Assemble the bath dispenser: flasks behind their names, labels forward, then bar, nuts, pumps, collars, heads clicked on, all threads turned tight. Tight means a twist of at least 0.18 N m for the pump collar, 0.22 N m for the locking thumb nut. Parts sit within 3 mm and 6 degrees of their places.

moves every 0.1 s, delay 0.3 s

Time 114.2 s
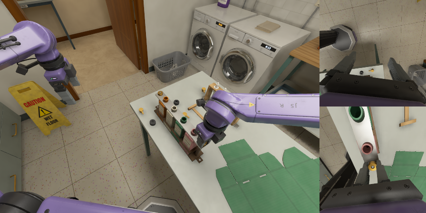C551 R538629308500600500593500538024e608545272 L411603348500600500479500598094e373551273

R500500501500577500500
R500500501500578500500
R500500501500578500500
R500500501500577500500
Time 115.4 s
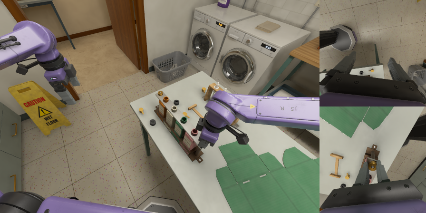C551 R539629308500600500450500413024e611550272 L411603348500600500479500598094e373551273

R500500501500500500510
hold
hold
hold
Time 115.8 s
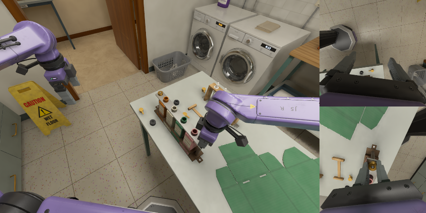C551 R539629308500600500446500416024e611550272 L411603348500600500479500598094e373551273

R500500499500496500500
R500500499500476500500
R500500499500453500500
R500500500500435500500
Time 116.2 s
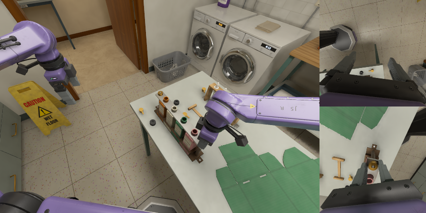C551 R539629308500600500446500416034e611550272 L411603348500600500479500598094e373551273

R500500500500428500500
R500500500500426500500
R500500500500425500500
R500500500500425500500
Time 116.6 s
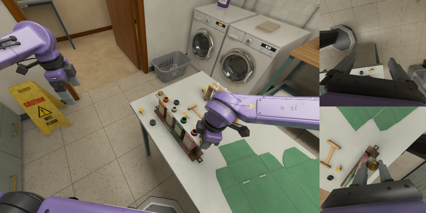C551 R539629308500600500494500400034e610549272 L411603348500600500479500598094e373551273

R500500500500425500500
R500500500500425500500
R500499500500425500500
R500500500500425500500
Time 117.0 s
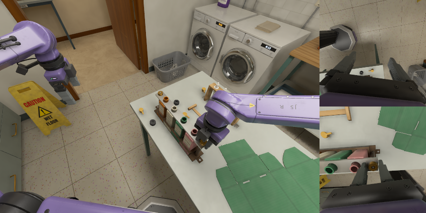C551 R539629308500600500571500429034e609547272 L411603348500600500479500598094e373551273

R500500500500425500500
R500500500500425500500
R500499500500425500500
R500499499500425500500
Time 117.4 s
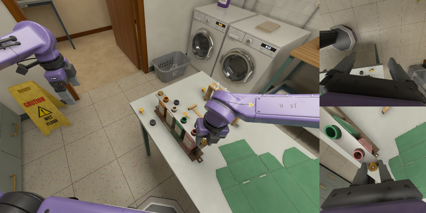C551 R538629308500600500600500496034e608546272 L411603348500600500479500598094e373551273

R500500499500426500500
R500500499500426500500
R500500500500425500500
R500500500500425501500
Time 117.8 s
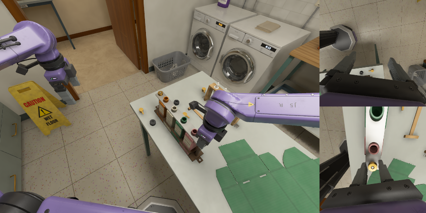C551 R538629308501600500561500580034e608544272 L411603348500600500479500598094e373551273

R500500500500425501500
R500500500500425500500
R500500500500429500500
R500500500500449500500
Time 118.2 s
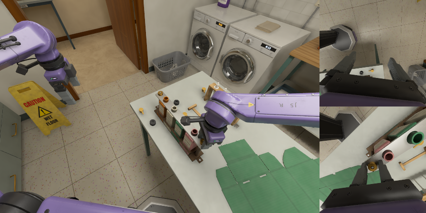C551 R538629308500600500480500598034e607543271 L411603348500600500479500598094e373551273

R500500500500472500466
hold
hold
hold
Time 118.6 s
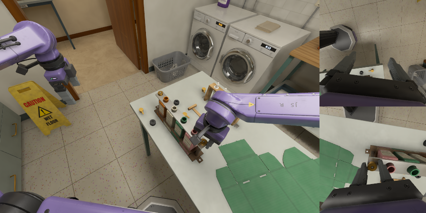C551 R538629308500600500423500563034e607542271 L411603348500600500479500598094e373551273

R500500501500504500500
R500500501500523500500
R500500501500546500500
R500500501500564500500
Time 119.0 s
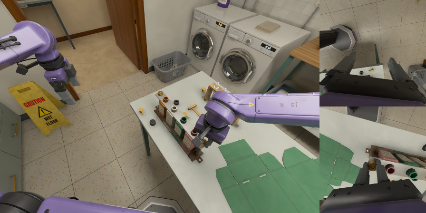C551 R538629308500600500417500556024e607542271 L411603348500600500479500598094e373551273

R500500501500572500500
R500500501500574500500
R500500501500574500500
R500500501500574500500
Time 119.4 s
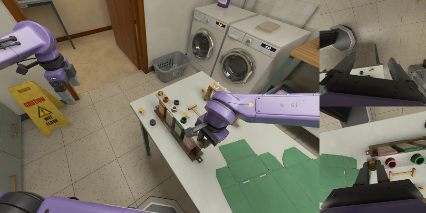C551 R539629308500600500445500584024e607543271 L411603348500600500479500598094e373551273

R500500501500574500500
R500500501500574500500
R500500501500574500500
R500500501500574500500
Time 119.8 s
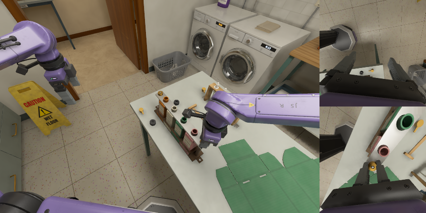C551 R539629308500600500525500597024e608544272 L411603348500600500479500598094e373551273

R500500501500574500500e500501501
R500500501500574500500
R499500501500574500500
R499500501500574500500
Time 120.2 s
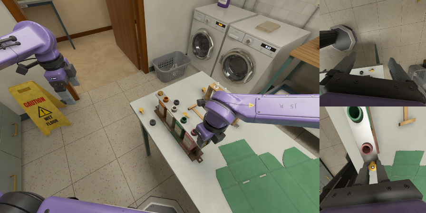C551 R539629308500600500593500536024e608545272 L411603348500600500479500598094e373551273

R499500501500574500500
R499500501500574500500
R499500501500574500500
R499500501500574500500
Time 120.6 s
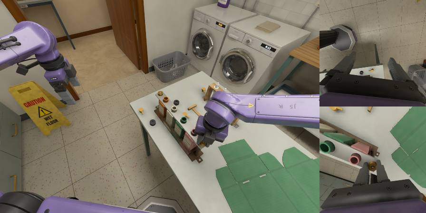C551 R538629308500600500593500464024e608546272 L411603348500600500479500598094e373551273

R499500501500574500500
R499500501500574500500
R499500501500570500500
R499500501500551500500
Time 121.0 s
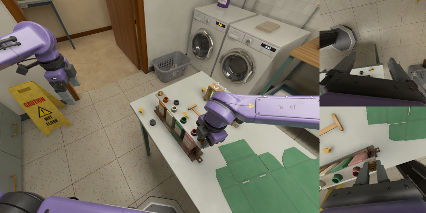C551 R538629308500600500526500403024e609547272 L411603348500600500479500598094e373551273

hold
R499500501500510500500
hold
hold
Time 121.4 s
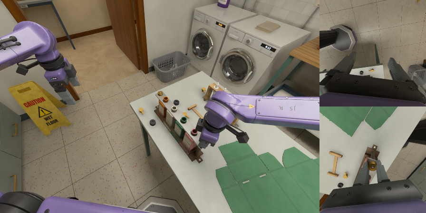C551 R538629308500600500456500410024e610549273 L411603348500600500479500598094e373551273

hold
R499500501500500500510
hold
hold
hold
